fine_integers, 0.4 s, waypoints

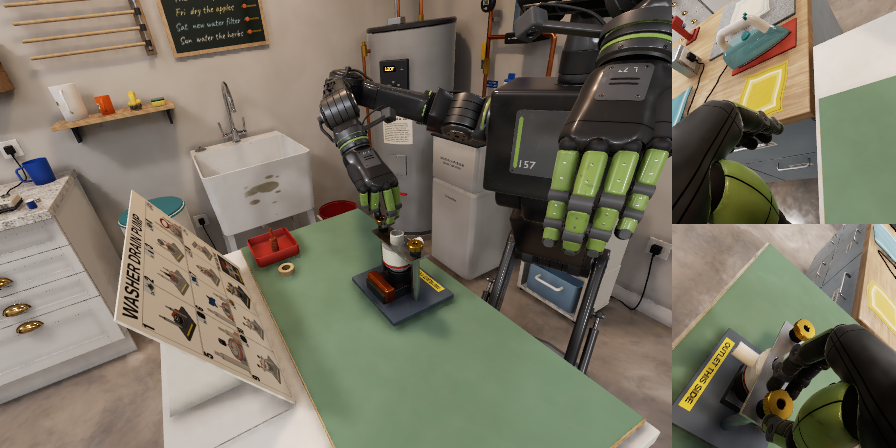R 416 -221 162, 1 0 -100, 37 93 0, 18, tips 15 32 124, 25 63 126, 5 66 125, -10 43 56, -22 42 51. L 526 95 305, 0 0 -100, -100 0 0, 96, tips 15 12 123, 21 -106 124, 4 -106 125, -13 -107 122, -28 -104 102. Base. Camera 911 130 496, -62 -61 -49, -64 76 -12
41619,-22111,16195,5978,30764,53,1788,1526,3153,12387,2474,6321,12584,549,6561,12523,-996,4268,5601,-2185,4179,5063,52583,9491,30456,22207,-22205,-31,9600,1502,1197,12309,2112,-10564,12424,401,-10617,12531,-1257,-10691,12154,-2816,-10435,10223,0,0,0

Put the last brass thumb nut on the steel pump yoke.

41552,-22012,16146,15599,27304,222,321,1710,4260,12084,2273,5421,12284,647,5769,12224,-1008,4292,5594,-2150,4181,5054,52631,9437,30438,22216,-22213,-36,9600,1502,1195,12310,2112,-10563,12425,401,-10616,12531,-1257,-10692,12153,-2816,-10435,10224,-9,2,-4
